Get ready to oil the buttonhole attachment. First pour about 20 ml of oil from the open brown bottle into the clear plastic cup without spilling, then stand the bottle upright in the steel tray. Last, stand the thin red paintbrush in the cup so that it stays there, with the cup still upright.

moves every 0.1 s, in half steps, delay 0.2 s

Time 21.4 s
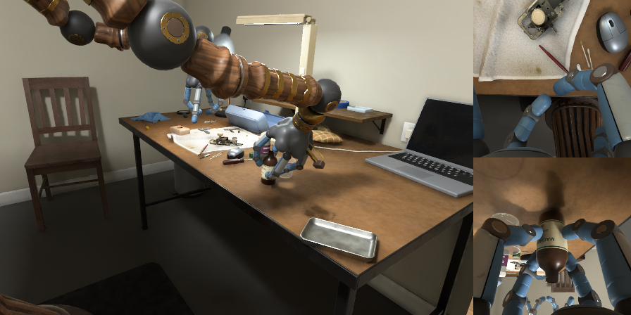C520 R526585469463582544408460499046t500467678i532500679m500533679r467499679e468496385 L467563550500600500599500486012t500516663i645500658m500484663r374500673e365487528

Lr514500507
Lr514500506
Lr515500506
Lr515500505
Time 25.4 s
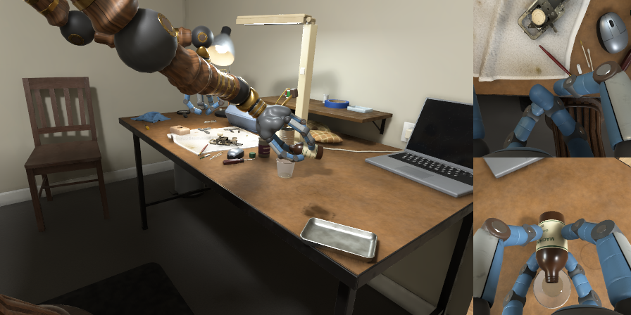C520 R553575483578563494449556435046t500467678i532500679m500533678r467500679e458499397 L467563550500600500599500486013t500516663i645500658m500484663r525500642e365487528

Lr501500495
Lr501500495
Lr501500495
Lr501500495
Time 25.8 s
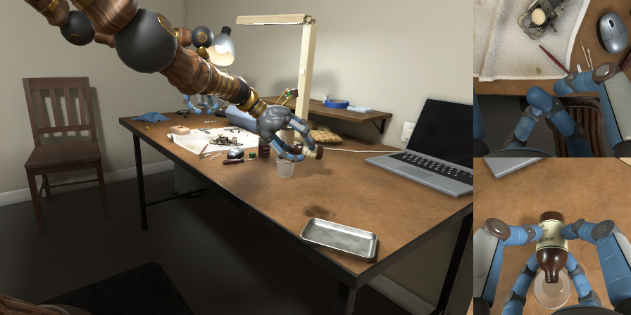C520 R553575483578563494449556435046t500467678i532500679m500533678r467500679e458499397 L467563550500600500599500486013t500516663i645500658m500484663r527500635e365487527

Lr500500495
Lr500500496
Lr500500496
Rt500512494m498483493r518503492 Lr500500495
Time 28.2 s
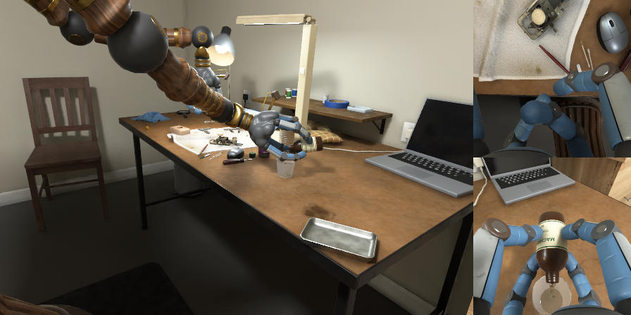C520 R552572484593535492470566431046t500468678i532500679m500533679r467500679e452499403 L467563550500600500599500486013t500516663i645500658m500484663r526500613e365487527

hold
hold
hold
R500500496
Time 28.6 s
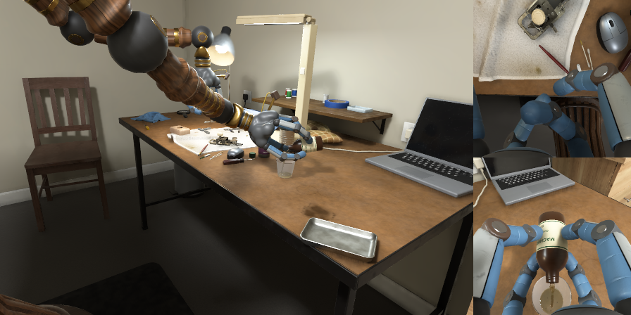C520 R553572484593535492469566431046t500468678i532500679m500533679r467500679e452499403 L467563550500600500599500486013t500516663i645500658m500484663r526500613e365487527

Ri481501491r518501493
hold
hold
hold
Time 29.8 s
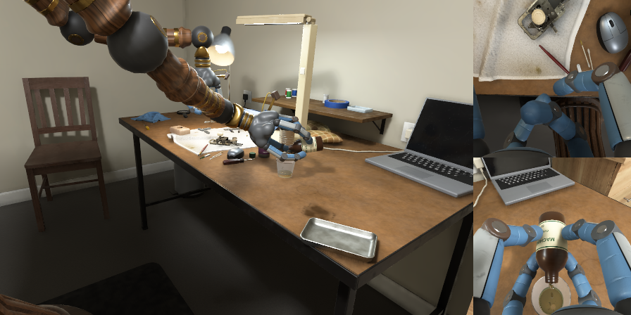C520 R553572483593535492469566431046t500468678i532501679m500533679r467500679e452499403 L467563550500600500599500486013t500516663i645500658m500484663r526500613e365487527

hold
hold
hold
hold
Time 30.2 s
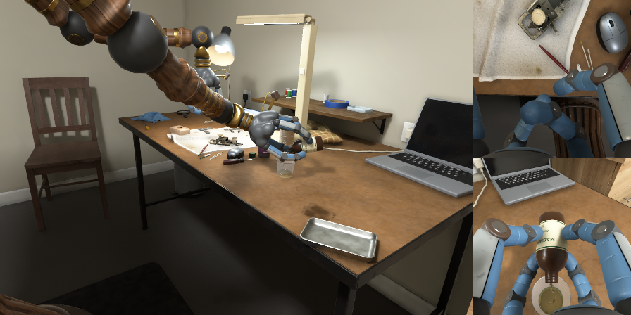C520 R553572483593535492469566431046t500468678i532501679m500533679r467500679e452499403 L467563550500600500599500486013t500516663i645500658m500484663r526500613e365487527

hold
hold
R501502497501500509500
R503504498502500520500
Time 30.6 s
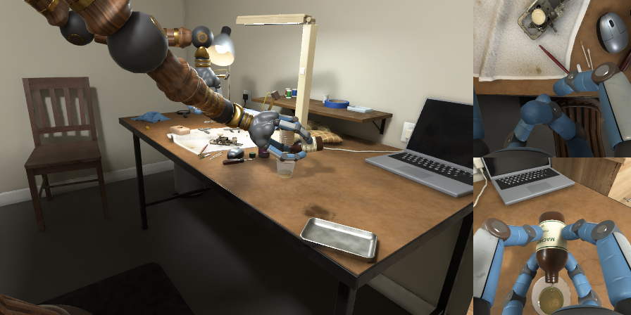C520 R553572483593535492469566431046t500468678i532501679m500533679r467500679e452499403 L467563550500600500599500486013t500516663i645500658m500484663r526500613e365487527

R505506497503500529500
R505508497503500533500
R503506498503500529500
R503504498501500522500t500511495i481500491r519503491
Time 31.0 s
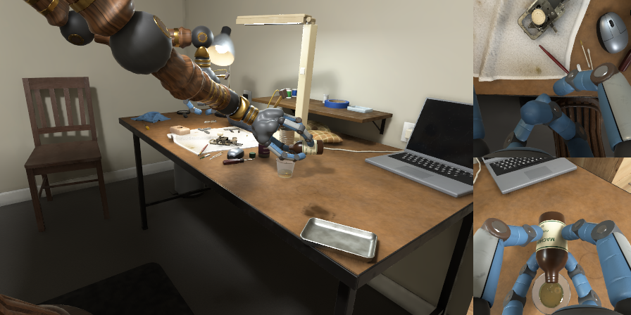C520 R553574484584553493457559432046t500468678i532501679m500533679r467500679e456499399 L467563550500600500599500486013t500516663i645500658m500484663r526500613e365487527

R500502500501500513500
R499500498
hold
hold
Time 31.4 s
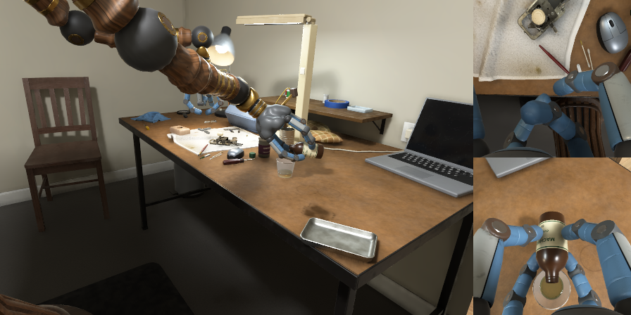C520 R554575484578562493451555432046t500468678i532500679m500533679r467500679e458498398 L467563550500600500599500486013t500516663i645500658m500484663r526500613e365487527

hold
hold
hold
hold
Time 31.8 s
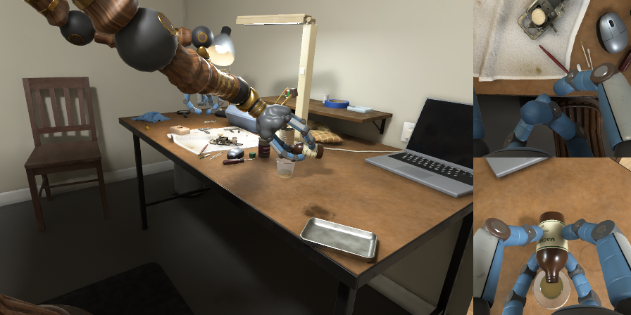C520 R554575484578562493451555432046t500468678i532500679m500533679r467500679e458498398 L467563550500600500599500486013t500516663i645500658m500484663r526500613e365487527

hold
hold
hold
hold
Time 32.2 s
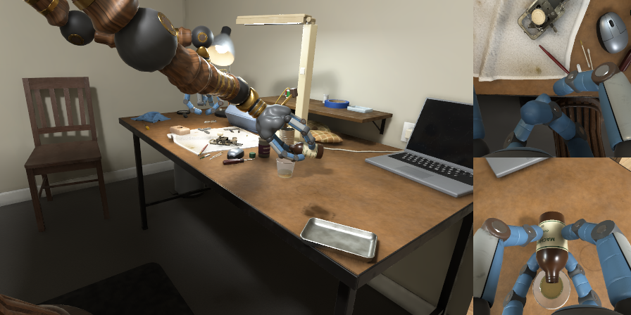C520 R554575484578562493451555432046t500468678i532500679m500533679r467500679e458498398 L467563550500600500599500486013t500516663i645500658m500484663r526500613e365487527

R499500487503502505500
R503498473505504509500
R508496454509508516500
R509496439513512522500
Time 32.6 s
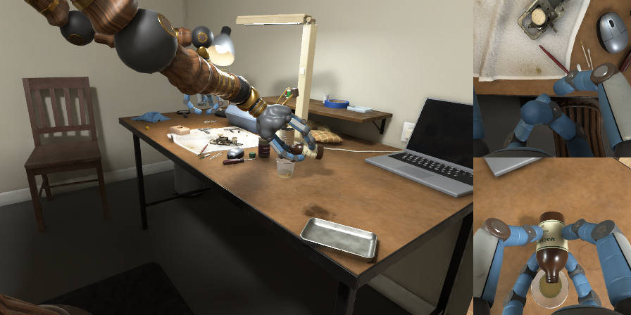C520 R554574481576565493448554434046t500468678i532500679m500533679r467500679e458499395 L467563550500600500599500486013t500516663i645500658m500484663r526500613e365487528

R510496429515514526500
R510498425516516528500
R510498425516516528500
R508498426516516528500
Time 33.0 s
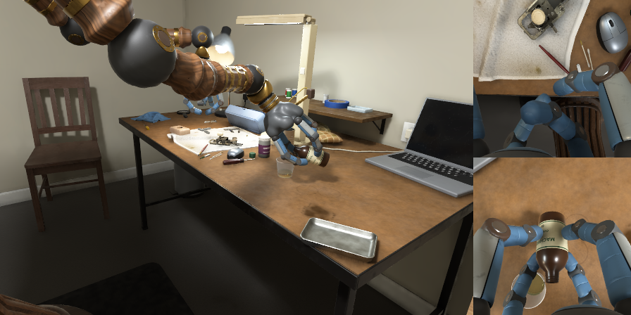C520 R556574465559580495430548448046t500468678i532500679m500533679r467500679e460505381 L467563550500600500599500486013t500516663i645500658m500484663r526500613e365487527

R508496426516516528500
R507496424514516529500
R508496426513516527500
R504498428514516529500
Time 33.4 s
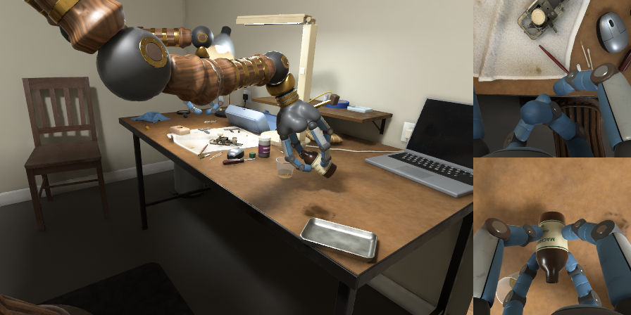C520 R557573450543590499417539461046t500468678i532500679m500533679r467500679e460508371 L467563550500600500599500486013t500516663i645500658m500484663r526500613e365487527

R504498428514516529500
R504496428516516528500
R503496429516516528500
R503496429514516529500
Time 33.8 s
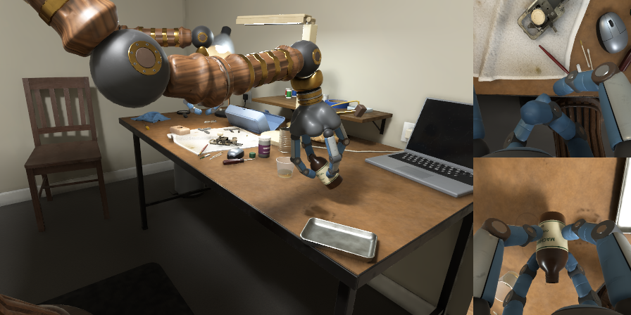C520 R557573435523597506406524476046t500468678i532500679m500533679r467500679e461509363 L467563550500600500599500486013t500516663i645500658m500484663r526500613e365487527

R503496429514514529500
R502496432516514528500
R502496432516516528500
R499494431514516529500
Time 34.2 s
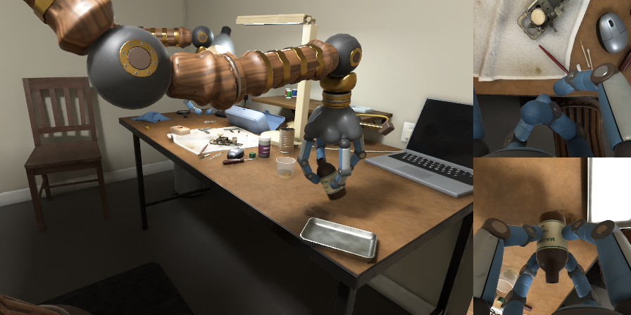C520 R557572420503599517401505489046t500468678i532500679m500533679r467500679e463507357 L467563550500600500599500486013t500516663i645500658m500484663r526500613e365487527

R499494431514516529500
R500494433516516528500
R500494436516514528500
R497498435513514527500 L497500499
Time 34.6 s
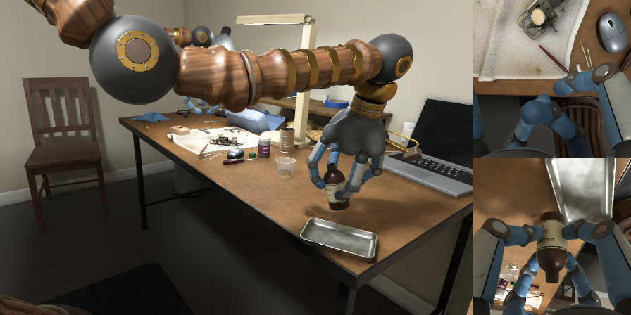C520 R557571405485594530401484501046t500468678i532500679m500533679r467500679e468504351 L467563550500600500599500486013t500516663i645500658m500484663r526500613e365487527

R498512441512512525500
R498530453512510521500
R498534473506506510500
R498532492
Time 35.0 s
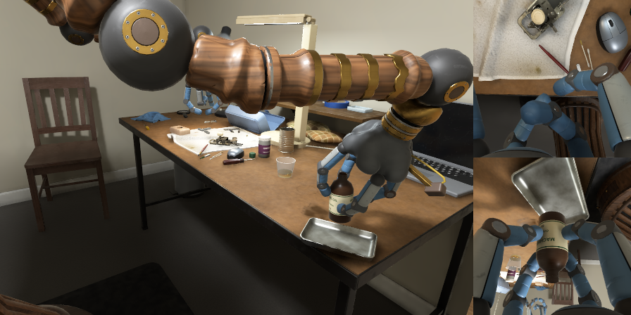C520 R556573393471586542406465507046t500468678i532500679m500533679r467500679e474498347 L467562550500600500599500486013t500516663i645500658m500484663r526500613e365487528

R497518499
hold
R497500499
hold
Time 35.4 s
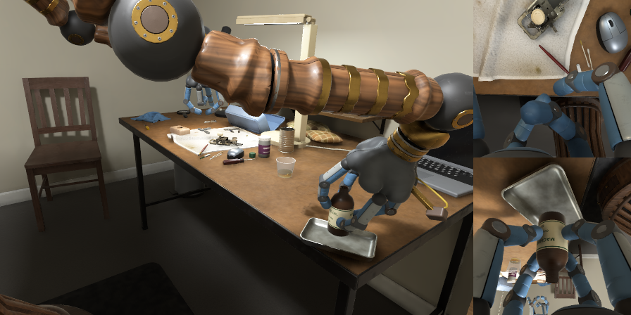C520 R556577392471586542407464508046t500468678i532500679m500533679r467500679e475497347 L467563550500600500599500486013t500516663i645500658m500484663r526500613e365487527

hold
Ri480501490m499482492r518503492
R498500501
R498500504
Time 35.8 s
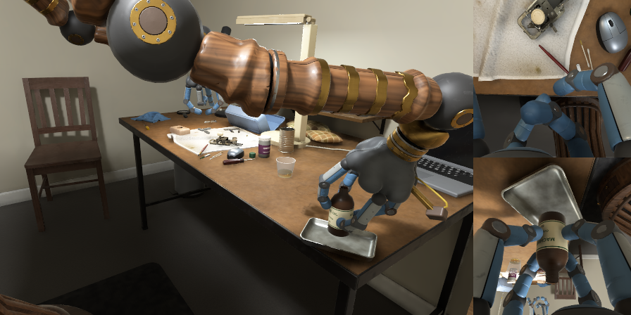C520 R556578392471586542407465508046t500468678i532500679m500533679r467500679e475497347 L467563550500600500599500486013t500516663i645500658m500484663r526500613e365487527

hold
hold
hold
R497504499
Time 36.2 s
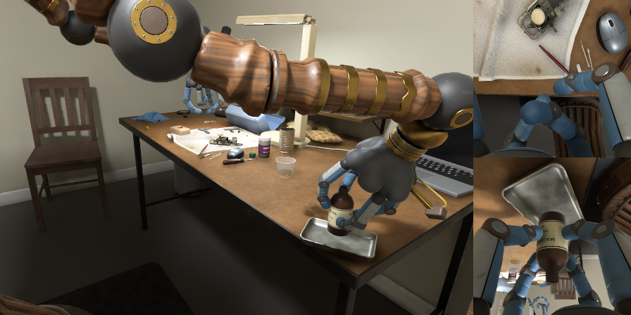C520 R556578392471586542407465508046t500468678i532500679m500533679r467501679e475497347 L467563550500600500599500486013t500516663i645500658m500484663r526500613e365487527

R497510499
R497520499
R497526499
R497522499
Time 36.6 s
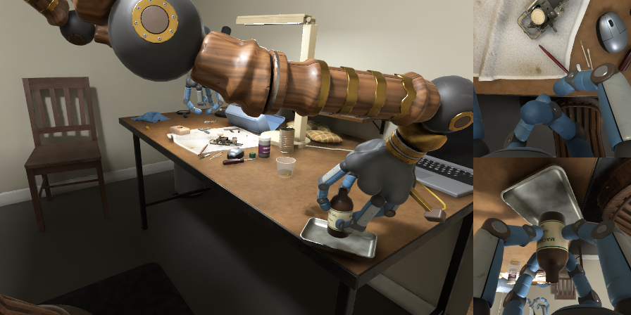C520 R556580392471586542407464508046t500468678i532500679m500533679r467501679e476496348 L467562550500600500599500486013t500516663i645500658m500484663r526500613e365487527

R499514498
hold
hold
hold
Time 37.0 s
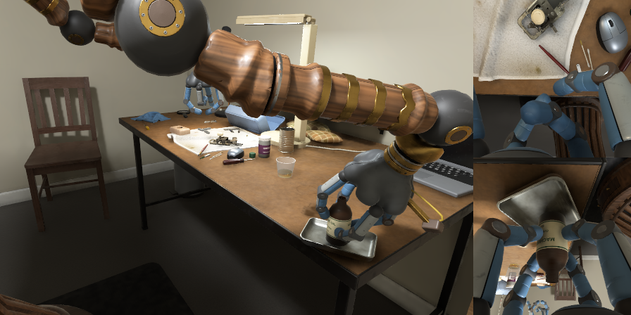C520 R556584392471586542407464508046t500468678i532501679m500533679r467501679e477495348 L467562550500600500599500486013t500516663i645500658m500484663r526500613e365487527

Rt500508496i485501493m499486494r514502494
Rt500503499i495500498m500495498r505501498
Rt500499500i501500500m500501500r499500500
Rt500499500i501500500m500501500r499500500
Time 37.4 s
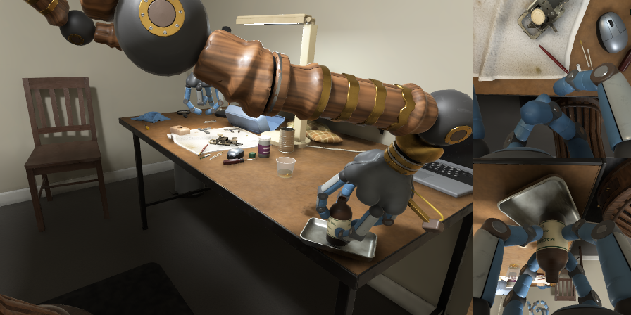C520 R556584392471586542407465508047t500468678i532501679m500534679r466501679e477495348 L467563550500600500599500486013t500516663i645500658m500484663r526500613e365487527

Rt500498500i502500500m500501500r499500500
Rt500498500i502500500m500502500r498500500
Rt500494500i507500500m500506500r494500500
Rt500489500i512500499m500511499r488500499
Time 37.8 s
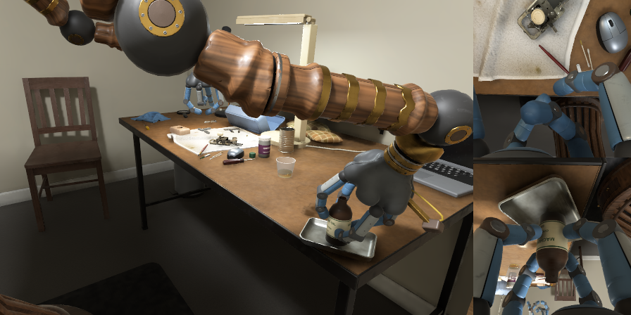C520 R556584392471586542407465508051t500465678i535501679m500536679r464500679e477495348 L467563550500600500599500486013t500516663i645500658m500484663r526500613e365487527

Rt500487501i513500500m500513500r487500500
hold
Rt500495500
hold
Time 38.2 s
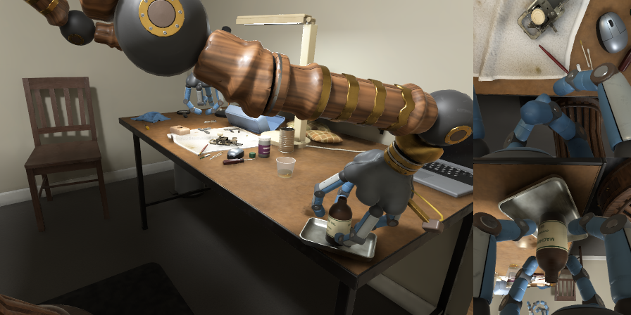C520 R556584392471586542407465508076t500452679i547501679m500548679r452500679e477495348 L467563550500600500599500486013t500516663i645500658m500484663r526500613e365487527

hold
hold
hold
R500490496t500497500i503499500m500503500r497500500 L497512499
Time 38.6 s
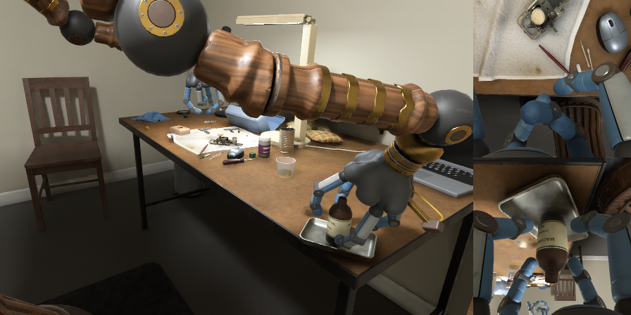C520 R556584392471586542407465508080t500450679i549501679m500550679r450500679e477495348 L467563550500600500599500486013t500516663i645500658m500484663r526500613e365487527

R506478490500498500500t500492500i509499500m500508500r492500500 L499528498
R513458479t500490501i510500500m500510500r490500500 L499550498
R518440471i508500500 L502568499
R520432467t500497500 L502578499e524508481
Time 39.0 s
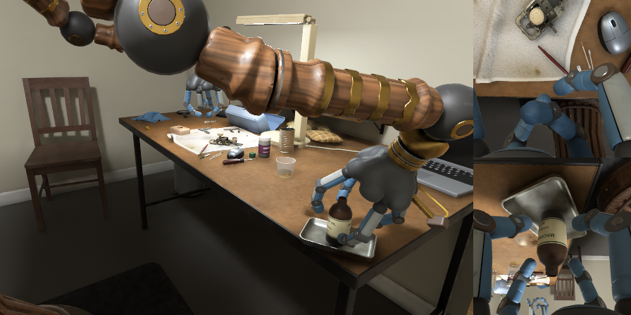C520 R558578390471586542407465507093t500443679i556500679m500556679r444500679e477494347 L467569550500600500599500486013t500516663i645500658m500484663r526500613e366489526

R520426470 L502574499502498499500e523504484
R515420475 L500554500
R511422482 L497534499
R504440491499498503500 L497516499
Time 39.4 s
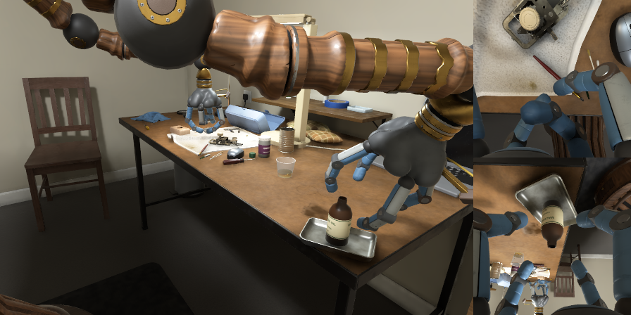C520 R562562383471586542407465507100t500440679i560500679m500560679r440500679e479492343 L468584550499600500599501486013t500516663i645500658m500484663r526500613e370491522

R499460498
R497482502
hold
R497500499
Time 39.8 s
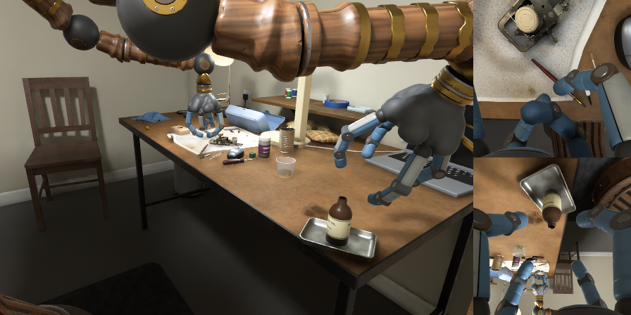C520 R563552382470586541407464507100t500440679i560500679m500560679r440500679e480491342 L468586550500600500599500486013t500516663i645500658m500484663r526500613e370491521

hold
L497502499
L497506499
L498514501
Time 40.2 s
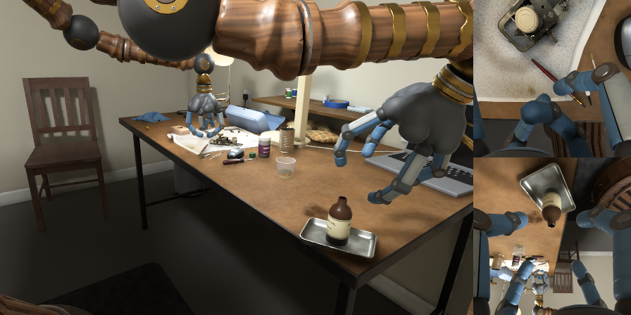C520 R563553382469586541407464506100t500440679i560500679m500560679r440500679e481490342 L468586550500600500599500486013t500516663i645500658m500484663r526500613e370491521

L497526502
L497536502500502500500
L498536501
L500530500
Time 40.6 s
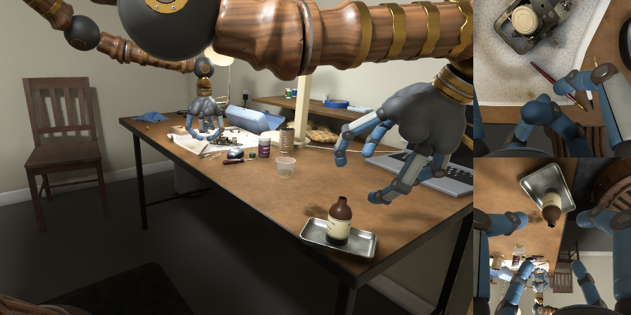C520 R563553382469586541407464506100t500440679i560500679m500560679r440500679e481490342 L468591550500600500599500486013t500516663i645500658m500484663r526500613e372492519

L497520502
L497512499
hold
hold
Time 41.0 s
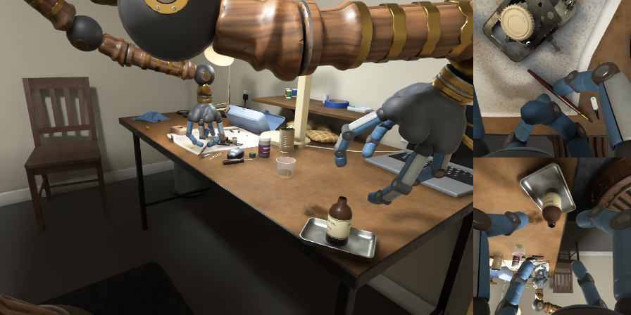C520 R563553382469586541407464506100t500440679i560500679m500560679r440500679e481490342 L468596550500600500599500486013t500516663i645500658m500484663r526500613e375492517

hold
hold
hold
L498504501
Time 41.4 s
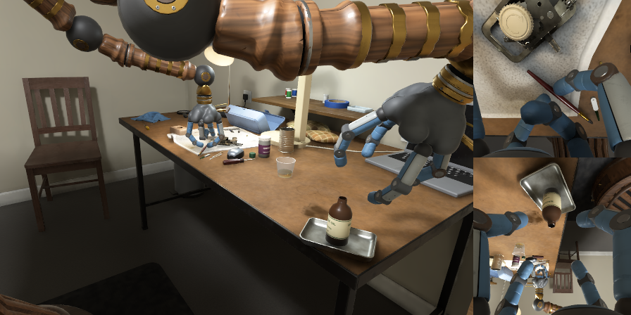C520 R563553382469586541407464506100t500440679i560500679m500560679r440500679e481490342 L468596550500600500599500486013t500516663i645500658m500484663r526500613e375492517

L498506501
L497508499
L497508499
L497510499
